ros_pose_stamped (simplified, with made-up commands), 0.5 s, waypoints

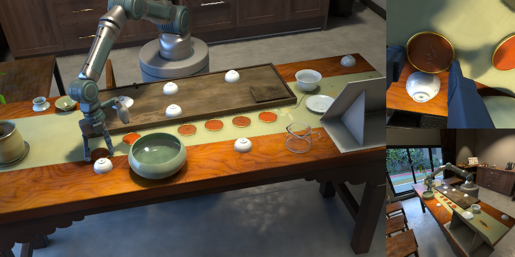R 497 -533 -11, 22 10 -97, 14 98 13, 71. Base. Camera 1690 -800 977, -70 36 -61, 50 86 -6
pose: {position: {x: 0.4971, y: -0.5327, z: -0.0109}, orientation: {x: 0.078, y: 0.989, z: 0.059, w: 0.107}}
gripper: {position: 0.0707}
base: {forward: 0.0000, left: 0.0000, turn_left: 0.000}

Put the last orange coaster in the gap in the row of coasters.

pose: {position: {x: 0.4979, y: -0.5311, z: 0.0146}, orientation: {x: 0.078, y: 0.989, z: 0.064, w: 0.108}}
gripper: {position: 0.0667}
